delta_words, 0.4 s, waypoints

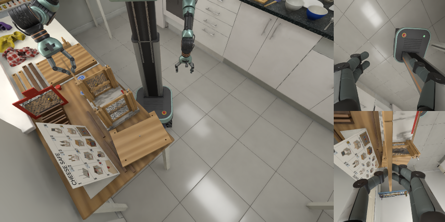R -458 541 541, 34 89 -31, 75 -7 65, 1, tips 0 -9 145, 12 9 146, -12 10 146. L 114 904 890, 0 100 -1, -100 0 -1, 90, tips 0 54 145, 12 -53 147, -12 -53 147. Base. Camera 1734, -2 86 51, 100 2 0

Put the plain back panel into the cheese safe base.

R down 8 near 1 tipaway 1 cw 1 tipright 1 close 1t500524486i500481490m500482492 L right 0 tipaway 0t500500501i500500500m500500500 B500500500
